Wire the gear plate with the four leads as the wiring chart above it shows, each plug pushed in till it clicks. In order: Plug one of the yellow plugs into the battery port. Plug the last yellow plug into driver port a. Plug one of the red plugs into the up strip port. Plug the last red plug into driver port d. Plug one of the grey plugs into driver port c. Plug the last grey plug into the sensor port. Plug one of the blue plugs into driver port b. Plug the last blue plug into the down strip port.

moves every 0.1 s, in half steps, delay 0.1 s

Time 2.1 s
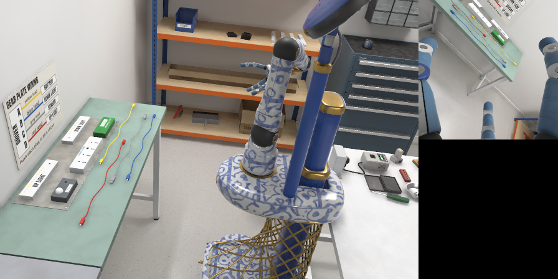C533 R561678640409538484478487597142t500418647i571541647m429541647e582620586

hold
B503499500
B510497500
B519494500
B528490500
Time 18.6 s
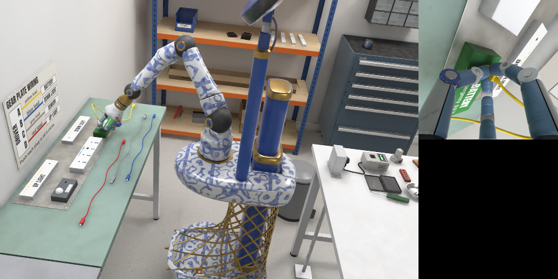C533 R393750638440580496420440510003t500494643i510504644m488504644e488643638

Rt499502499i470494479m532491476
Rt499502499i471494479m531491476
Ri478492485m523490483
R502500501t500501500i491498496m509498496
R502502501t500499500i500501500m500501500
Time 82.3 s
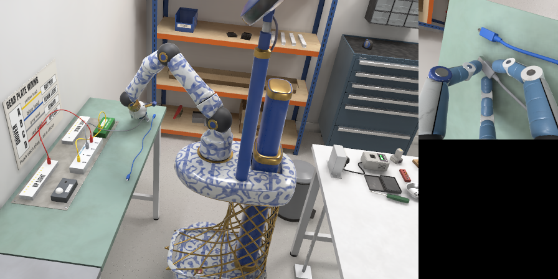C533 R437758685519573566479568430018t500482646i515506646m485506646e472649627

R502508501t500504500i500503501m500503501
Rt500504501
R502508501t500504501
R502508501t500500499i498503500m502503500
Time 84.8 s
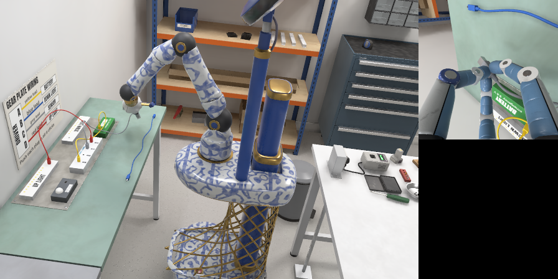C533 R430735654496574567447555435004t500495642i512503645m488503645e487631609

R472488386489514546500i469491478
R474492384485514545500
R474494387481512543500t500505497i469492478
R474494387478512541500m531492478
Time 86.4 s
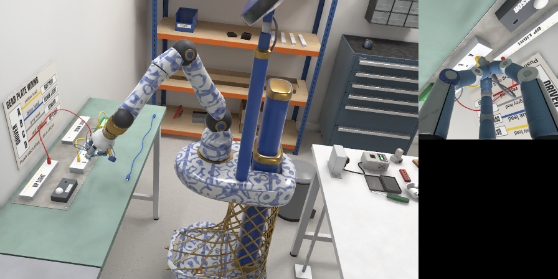C533 R401728553441579516419443485005t500494643i512503645m488503645e489629585

R422506448463510505500t500502499
R432526469476506503500m531493477
R449544483489502502500
R467550492
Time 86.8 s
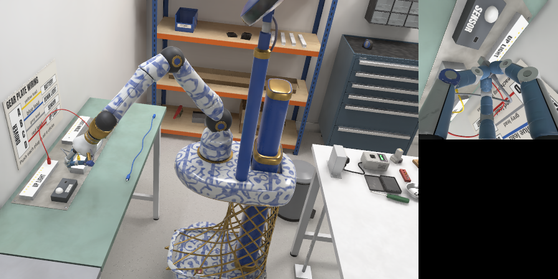C533 R385733541440580503420440504005t500494643i512503645m488503645e476638582

R483544501
R494526506m532493478
hold
Rm532493477
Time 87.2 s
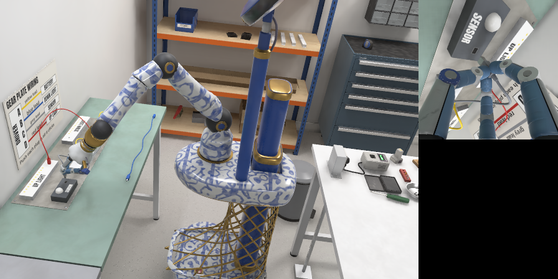C533 R383739541440580502420440504005t500494643i512503645m488503645e472642580

hold
R500502500i466492475m533493476
R498512499i466492473m534492474
R498520496498502499500
R499520497e487512501
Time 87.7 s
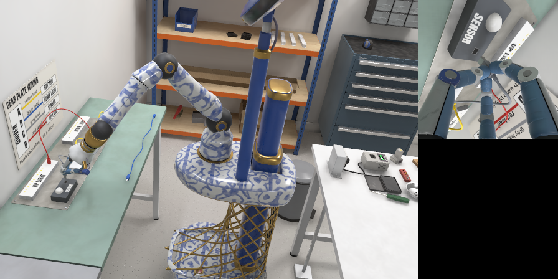C533 R383741541440580502420440504005t500494643i512503645m488503645e471643580

R500516500e489510502
R499512502e494506498
R500510500
R502510501
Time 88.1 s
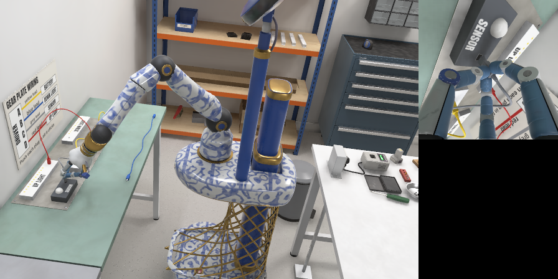C533 R383744541440580502420440505005t500494643i512503645m488503645e470644580

R500508500m534493474
R500506500
R500504500
Ri466492474
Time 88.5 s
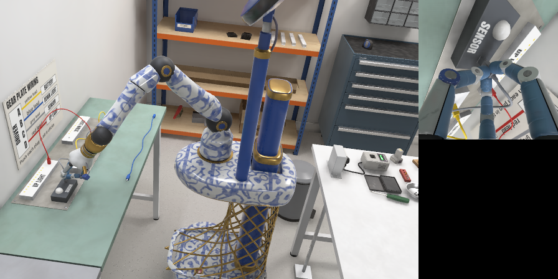C533 R383746541440580502420440505004t500495643i512503645m488504645e470645579

hold
hold
R499502502
R498502503
R499504502
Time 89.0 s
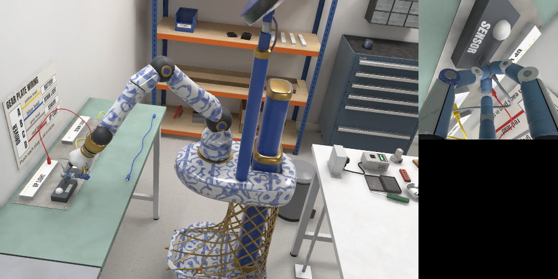C533 R383746541440580502420440505005t500495643i512503645m488503645e470645579

R499506502
hold
hold
R499502502
R499500502
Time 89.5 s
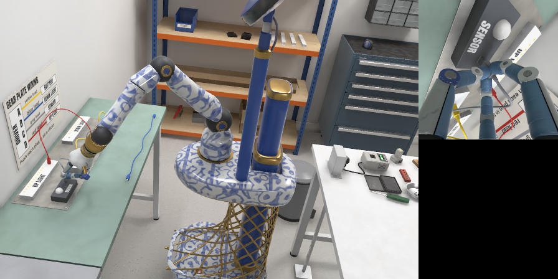C533 R383746541440580502420440505005t500495643i512504645m488504645e470644579

R501500503
R499502504
R501504503
R500506500
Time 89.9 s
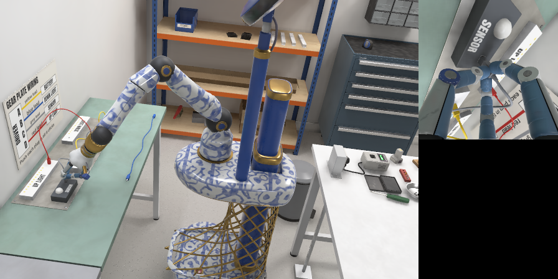C533 R383746542440580502420440505005t500494643i512503645m488503645e470644579

hold
hold
hold
R497512501i465491473m535492473
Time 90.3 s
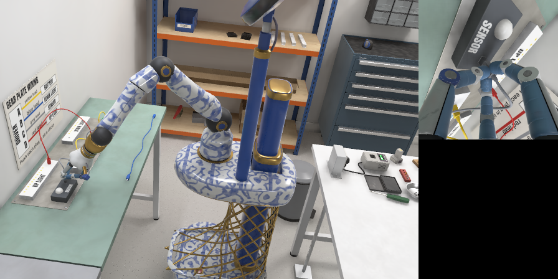C533 R383746542440580502420440505005t500495643i512504645m488503645e469645579

R496522499i465491472
R496522499
R494522501501500498500t500502500
hold
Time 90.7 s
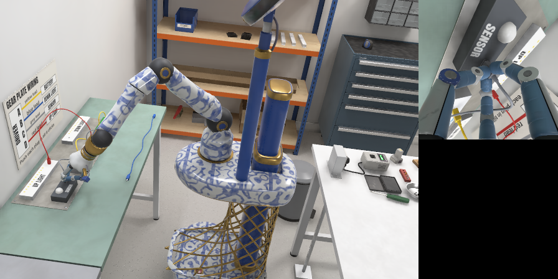C533 R382749541440580502420440505004t500495643i512504645m488504644e468646578

Rt500515490i472487479m528487480
hold
Rt500514490
R494510501t500513491i472487480
R497502501t500512492i472488480m527488481
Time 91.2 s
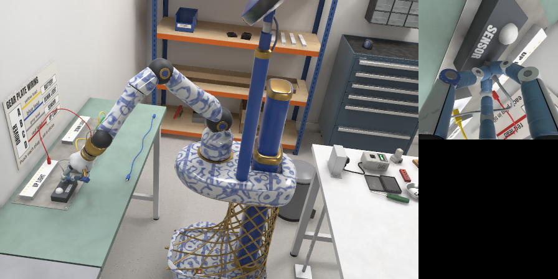C533 R383749541440580502420440505004t500496642i512504645m488504644e468646578

R497494501t500511493i473488481
R499494502
Ri473490482m526490482
hold
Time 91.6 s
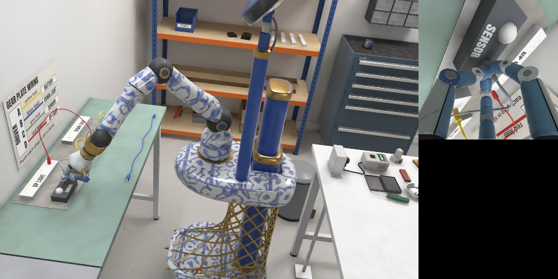C533 R383749541441580503420441505004t500495642i512503645m488503644e468646578

R500496500
Rt500509495i479492487m520492488
R500498500t500503498i492497496m507497496
R500502500t500499500i501500500m500501500
Rt500499500i501501500m499501500
Rt500498500i501501500m499501500
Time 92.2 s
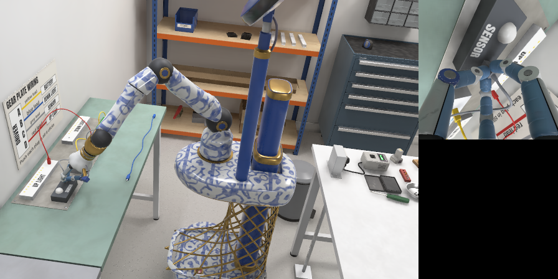C533 R383749541440580503420440505009t500494642i515504645m485504645e468646578

Rt500498500i501501500m499501500
Rt500497500i502501499m498501499
Rt500497500i502501499
Rt500499500i501501500m499501500
R503494499t500494502i501503501m499503501
R510484499t500492503i501504502m499504502
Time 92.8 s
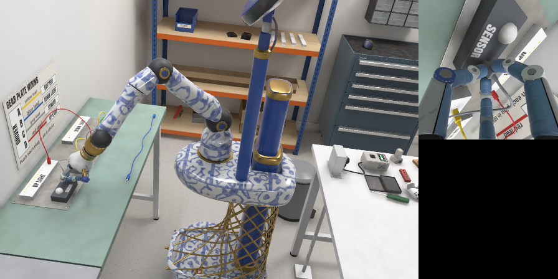C533 R382749541440580503420440505013t500490642i516505645m484505644e468646578

R519472500t500492503i501504501
R529462500t500494502i501503501m499503501
R534450499
R540442498
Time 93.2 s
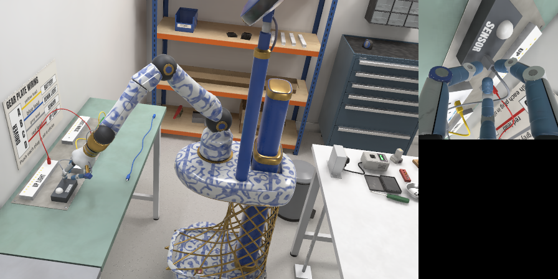C533 R387742541440580502420440505023t500481646i517509646m483509646e475640580

R541450503493504500500
R536470514480512501500
R534484525467518500500
R537488532456522497500
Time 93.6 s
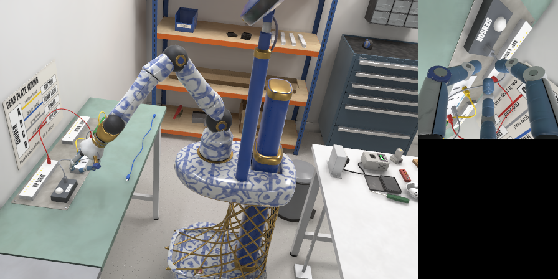C533 R395733542439580499421440512024t500480646i518510647m483510646e482633583

R539488535454524493500
R543490536452524490500
R542494538453524488500
R540496534457522486500
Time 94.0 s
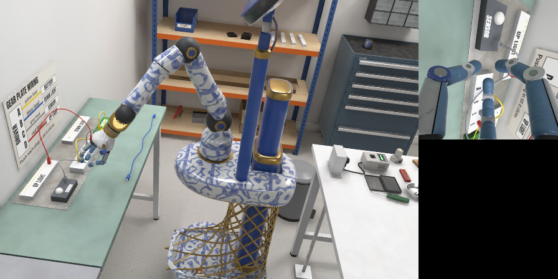C533 R403731549441579483424453544024t500480646i518510647m483510646e493627589

R535500530462520485500
R531502530463520483500
R531504525464518481500
R530502527466516480500
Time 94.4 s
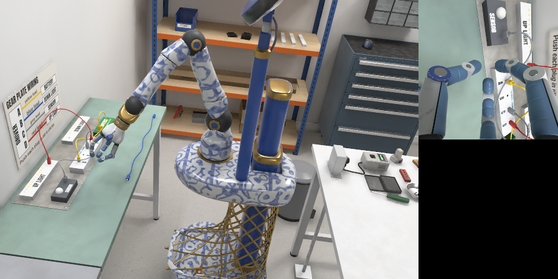C533 R412731556447578467430481569024t500480646i518510647m483510646e497626610

R534504532463518476500
R537506534459522471500e505560648
R539510535460522466500e509574643
R537512534462520463500e513586633
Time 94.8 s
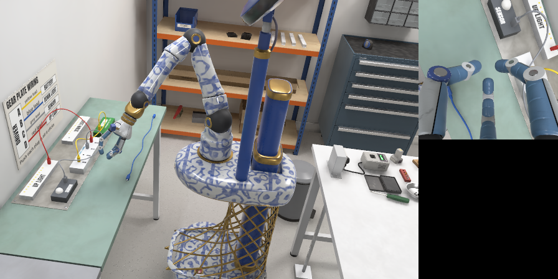C533 R420732562454577456439509579024t500480646i518510647m483510646e497633631

R540516534464520457500
R538518533469520456500
R537522532472520455500
R535524530476520453500
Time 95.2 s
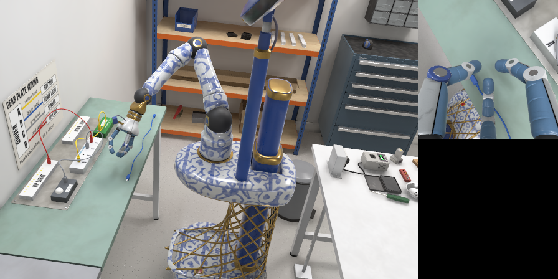C533 R428735569468575442461545580024t500480646i518510647m483510646e501650655

R533524529480518451500
R533522527483516453500
R528520523487514458500e503532521
R521516519493512467500e499520512
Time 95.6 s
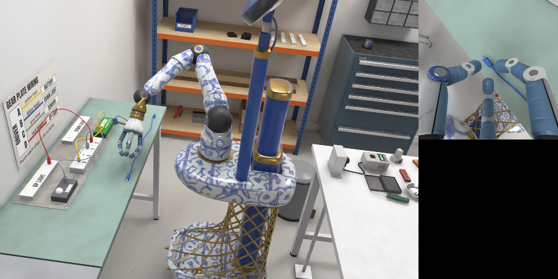C533 R436741575486574434493566575024t500480646i518510647m483510646e503661663

R511508509498506482500
R503502502
hold
hold
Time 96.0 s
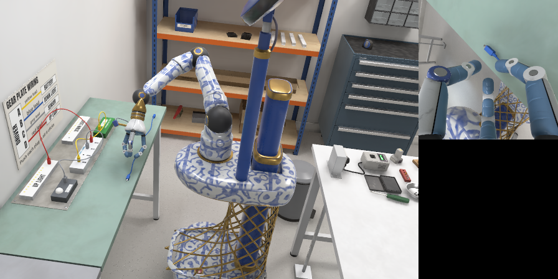C533 R440743578493573432507568573024t500480646i518510647m483510646e503664665

R500510486
R498522470
R497528462
R497532462
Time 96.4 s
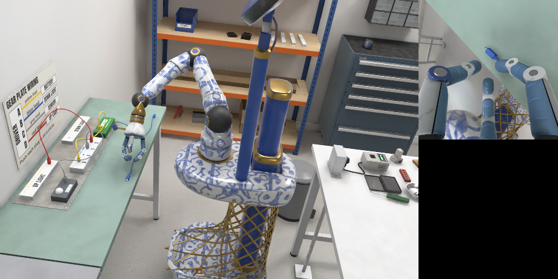C533 R439746573494573432507568573024t500480646i518510647m483510646e500664664

R497534462
R497534465
R497532472
R499530483
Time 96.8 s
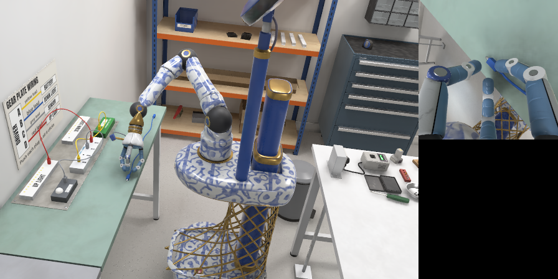C533 R439753565494573432507568573024t500480646i518510647m483510646e490665660

R500524493
R499518497
R501512498
R500510500t500502500i498499500m502499500
